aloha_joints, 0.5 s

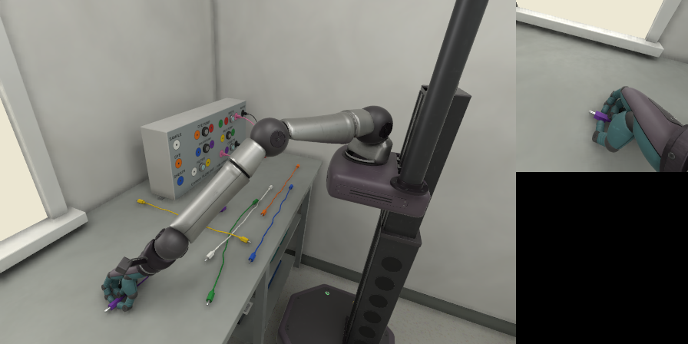R joints -48 90 13 39 101 -25 -57, 558 594 836, 3 44 -90, 100 -7 0, 6, tips 18 31 106, 18 62 108, 6 43 74, -10 40 66, -21 39 59. Torso joints 818. Base. Camera 74 862 1455, 34 -82 -45, -92 -40 4
[-0.840, 1.572, 0.229, 0.686, 1.765, -0.437, -0.989, 0.06, 0.018, 0.031, 0.106, 0.018, 0.062, 0.108, 0.006, 0.043, 0.074, -0.010, 0.040, 0.066, -0.021, 0.039, 0.059, 0.818, 0.000, 0.000, 0.000]

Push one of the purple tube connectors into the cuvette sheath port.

[-0.841, 1.577, 0.229, 0.683, 1.765, -0.436, -0.988, 0.00, 0.021, 0.058, 0.089, 0.023, 0.037, 0.090, 0.006, 0.043, 0.071, -0.010, 0.040, 0.063, -0.021, 0.039, 0.057, 0.818, 0.000, 0.000, 0.001]
